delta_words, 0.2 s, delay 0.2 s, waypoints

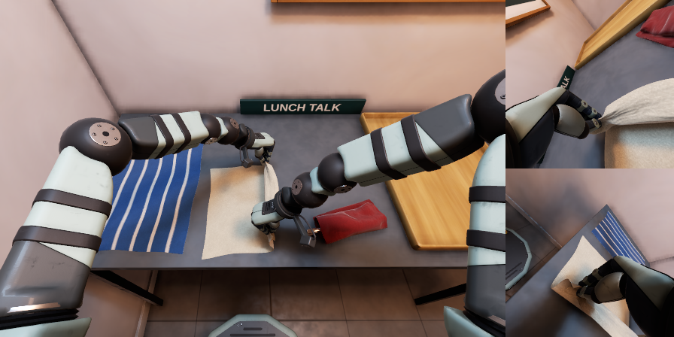R 37 576 243, 14 99 -1, -98 14 12, 0, tips 12 29 106, 18 40 105, 2 40 106, -11 38 102. L 42 575 478, 14 99 0, -83 12 -55, 0, tips 11 -31 104, 18 -37 104, 3 -39 104, -11 -39 103. Base. Head 0 53. Camera 652, 0 80 61, 100 0 0

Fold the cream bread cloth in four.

R left 1 down 1 tipaway 0 open 1t504529487i498488494m502492495r500501500 L left 2 down 2 away 2 tipleft 1 open 1t504479491i497512494m501504498r500499500 B500500500 E495499
